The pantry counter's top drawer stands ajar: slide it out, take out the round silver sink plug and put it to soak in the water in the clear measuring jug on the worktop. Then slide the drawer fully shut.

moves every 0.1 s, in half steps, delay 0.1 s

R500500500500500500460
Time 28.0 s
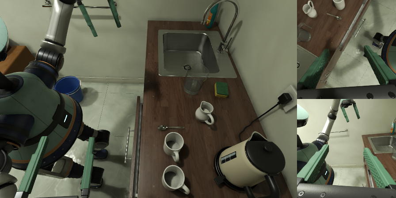C555 R458582284491507599597522507080e426638220 L464580381528590467416506446080e411572441

R499508502498500499460
R500518504495500497460
R502538510491502496464
R506562516487504491500
R506582521479504488500
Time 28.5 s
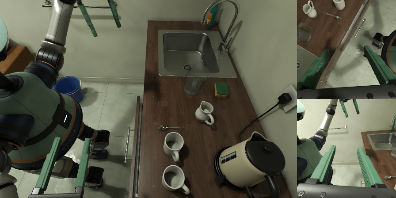C555 R458588286493512599598520505045e425640219 L464580381528590468416506446080e411572441

R506598523476504486500
R507606526474504485500
R507610526472504484500
R507608526472506484500
R507608526474506485500
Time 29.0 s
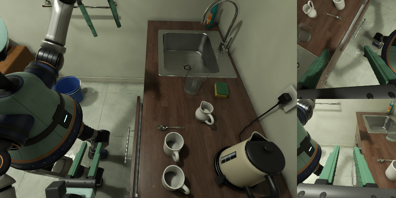C555 R460616293500535594600506498031e418647218 L464580381528590467416506446080e411572441

R506606523474504485500
R507606521472504484500
R509606522472506484500
R509606522474506485500
R507606521474506485500
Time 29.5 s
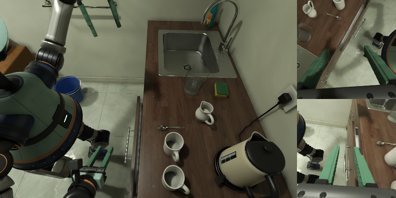C555 R462645299511556582599490494031e410654216 L464580381528590468416506446080e411572441

R507604521474506485500
R509604522474506485500
R509604522474506485500
R507604521474506485500
R508604520474506485500
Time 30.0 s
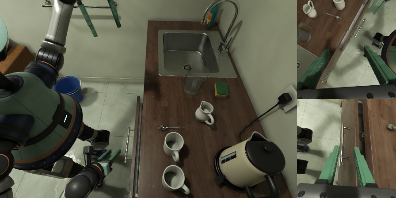C555 R464674306524572565596474493031e406659218 L464580381528590468416506446080e411572441

R510600520474504485500e498544532
R511598519474504485500e498548537
R511590519479506488500
R513578520485504490500
R516564521490502493500
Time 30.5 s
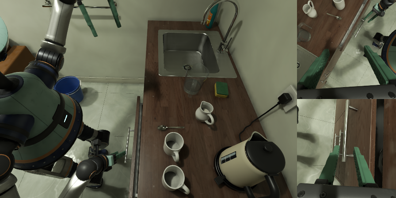C555 R466700312535581547592462496031e405671226 L464580381528590468416506446080e411572441

R519552520495502497500
R519542520
R515534519
R512524512
R507516508
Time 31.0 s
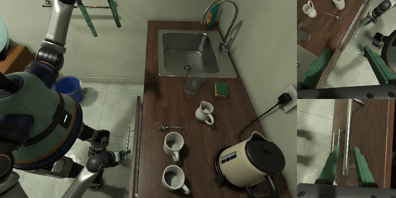C555 R471713317537582544592460497031e406677234 L464580381528590468416506446080e411572441

R505508504
hold
R500500500
R500500500500500500468
hold
hold
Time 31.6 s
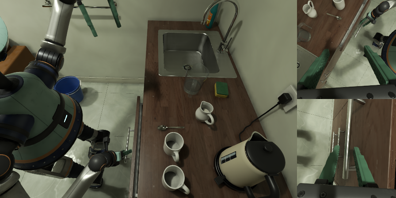C555 R472715318537582544591460497028e406678235 L464580381528590468416506446080e411572441

hold
hold
hold
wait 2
R491502500
R481502502503500504500
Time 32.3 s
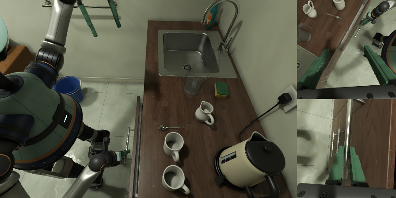C555 R472714318537582544591459498012e406678235 L464580381528590468416506446080e411572441

R463502502504500506500
R447502503505500509500
R429502503507500512500
R416502503508498515500
R404502504509498518500
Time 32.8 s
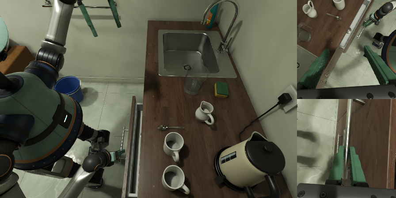C555 R462714318534582546593463498012e402678232 L464580381528590467416506446080e411572441

R397502505510500520500
R399502506509500518500
R408502506510500516500
R426502506509500513500
R444502506505500512500
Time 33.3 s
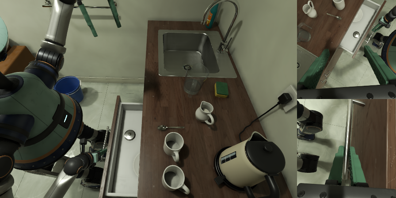C555 R438714319522582552597476498012e390674225 L464580381528590467416506446080e411572441

R460502505505500509500
R471502506
R482502505504500506500
hold
hold
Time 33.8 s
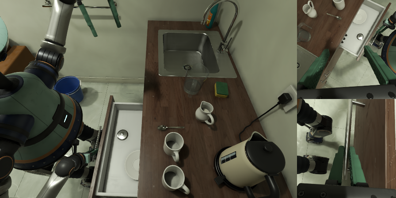C555 R429714319517582555598482498012e386672223 L464580381528590468416506446080e411572441

L499512497500502500460
L498526495498504499460
L497546492496506500461
L496566489496508500500
L496584485496512500500
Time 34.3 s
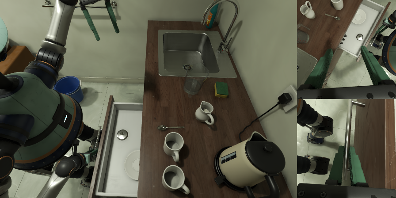C555 R429714319516582555598482498012e386672223 L463586380527590466415506448059e411575445

L494596481496514500500e498546537
L494600481493514501500e495546533
L494604481493514501500
L494602481494514499500
L494600481494512499500
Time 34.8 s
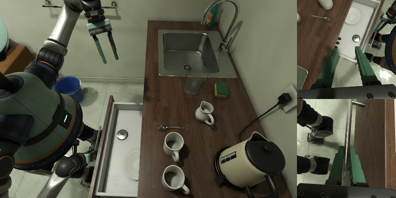C555 R429714319516582555598482498012e386672223 L462612375522588458409503459038e411588454

L494602481496514500500
L494602481496514500500e504538515
L494602481493514501500e501532512
L494604481493514501500
L494602481494514499500
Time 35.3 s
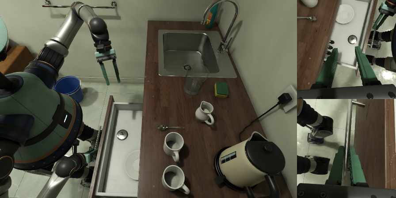C555 R429714319516582555598483498012e386672223 L460640370516585451404501471038e412599459

L494602481494512499500
L494602484494512499500
L495602482496514500500
L497600479496512500500e535518488
L501598476496510498500e542516483
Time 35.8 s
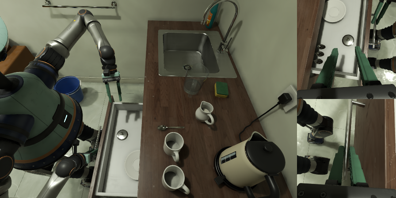C555 R429714319516582555598483498012e386672223 L458669364509582444401500484038e417609459

L508596475496506498500e549528477
L512596470498504499500e557538470
L515584469
L516568472
L514550480
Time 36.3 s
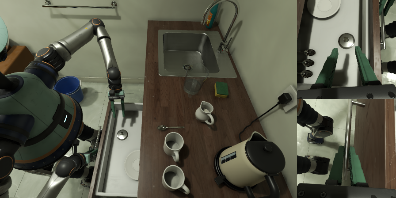C555 R429714319516582555598483498012e386672223 L459694356506581441400500490038e431616452

L508528488
L504512495
hold
hold
hold
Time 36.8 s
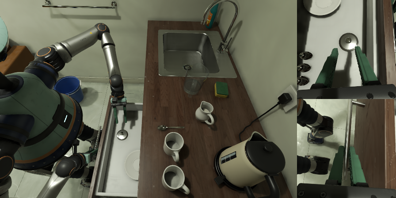C555 R429714319516582555598483498012e386672223 L461702353506581442401500490038e436619448

L500500500
hold
L499508493
L500516487
L500528478
L497538470
L498540468
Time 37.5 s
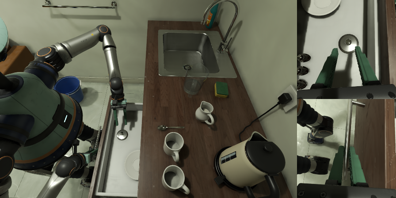C555 R429714319516582555598483498012e386672223 L461706350506581442401500490038e439621445

L500540469
L500536473
L502530479
L503520486
L502512492
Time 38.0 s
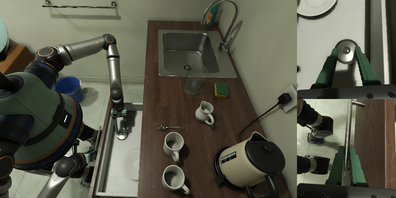C555 R429714319516582555598483498012e386672223 L461716342506581442401500490038e445629437

hold
L500502500
L500500500500500500462
hold
hold
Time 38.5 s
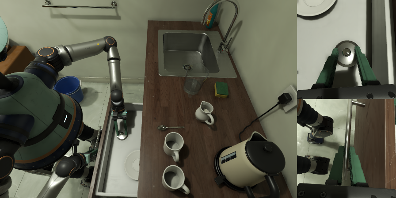C555 R429714319516582555598483498012e386672223 L461717341506581441401500490032e446631436

hold
hold
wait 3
L500494500
L500486500e502484501
L503472504500498500500
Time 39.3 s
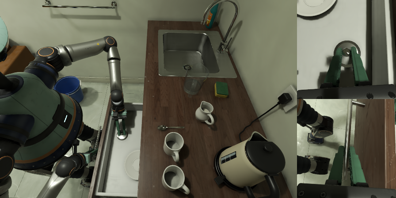C555 R429714319516582555598483498012e386672223 L461717341506581442401500490019e446631436

L505460507500496500500
L512444512498492499500
L519430520498486499500
L526418528498480499500e468454538
L532414535498476499500e463452540
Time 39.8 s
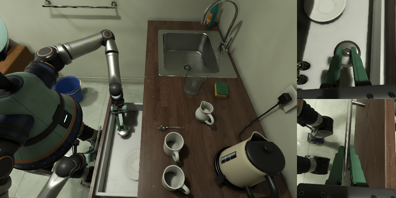C555 R429714319516582555598483498012e386672223 L464704344511580442401501483019e442623441

L538410541498472499500e457462539
L542410543496472498500e456466534
L543414543496472498500e459468529
L550416544497470496500
L559424544499470497500
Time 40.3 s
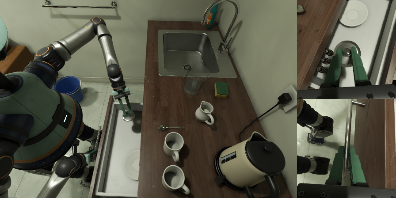C555 R429714319516582555598483498012e385671223 L474680355526579444409502459019e431612451

L567428544498470499500
L576432544496468498500
L581438544497468496500
L583442545497470496500e506478487
L584444546499470497500e510474485
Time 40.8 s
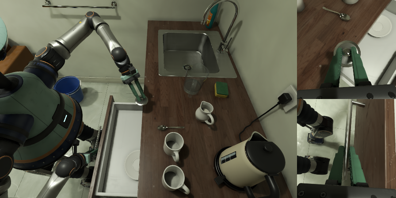C555 R429714319516582555598483498012e385671223 L494661367543577453425502434019e427607453

L584444546499470497500e513474482
L585442544497468496500
L584442546497468496500
L586442547497468496500
L584450546497470496500
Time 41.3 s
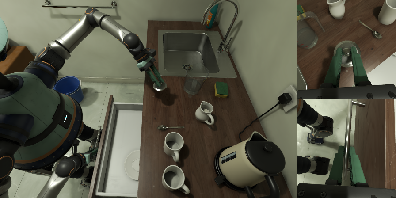C555 R429714319516582555598483498012e386672223 L517645379556575466447502415019e431601448

L586454547497470496500
L589466550499470497500
L591476551499470497500
L592486549498470495500
L588492547498472495500
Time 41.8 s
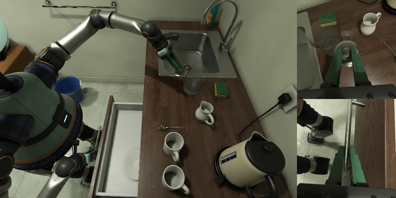C555 R429714319516582555598483498012e386672223 L542634392565574482473501404019e440598437

L576498541499476497500
L561500534499482497500
L544502524502488496500
L526502515501492498500
L512500508
